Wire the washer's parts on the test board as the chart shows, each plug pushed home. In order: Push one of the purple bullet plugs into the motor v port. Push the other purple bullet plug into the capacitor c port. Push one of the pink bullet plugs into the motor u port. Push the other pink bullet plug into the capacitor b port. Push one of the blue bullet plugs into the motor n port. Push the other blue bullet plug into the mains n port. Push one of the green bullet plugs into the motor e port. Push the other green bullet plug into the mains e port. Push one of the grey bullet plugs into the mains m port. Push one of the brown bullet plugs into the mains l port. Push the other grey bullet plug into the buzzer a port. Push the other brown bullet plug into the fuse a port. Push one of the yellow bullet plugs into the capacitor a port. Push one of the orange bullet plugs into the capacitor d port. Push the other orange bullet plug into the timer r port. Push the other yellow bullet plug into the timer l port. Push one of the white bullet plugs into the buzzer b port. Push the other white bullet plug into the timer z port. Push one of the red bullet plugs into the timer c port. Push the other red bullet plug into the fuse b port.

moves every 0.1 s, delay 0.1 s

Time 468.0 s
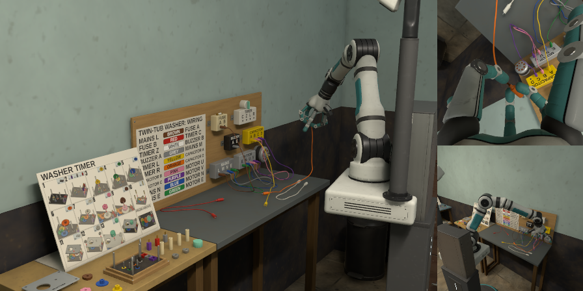C513 R593619869458587525427451547019t500483632i613463629m511514633r489514633l388464630e624532759

R461538533503492504500m478496487
R459538531502493503500
R457537529502494503500
R458534527502496502500
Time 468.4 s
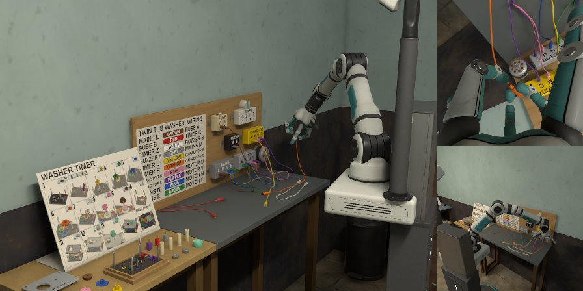C513 R579634882452585523424447538019t500483633i613463629m511514633r489514633l388464630e620543773

R460530524501497502500r523498488
R464523520
R471516515501499501500
R479508510
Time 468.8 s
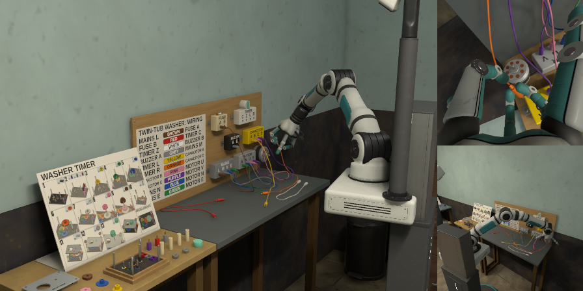C513 R562647893449583521424445533019t500483633i613463629m511514633r489514633l388464630e613560786

R487502506
R490498504m477496487
R493497503r523497487
R496497501
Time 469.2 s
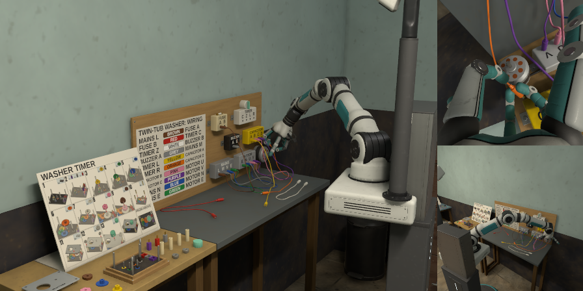C513 R555649897448583521424444532019t500483633i613463629m511514633r489514633l388464630e610567789

R499496500
R501495498
R502493497501500501500
R501491496501500502500
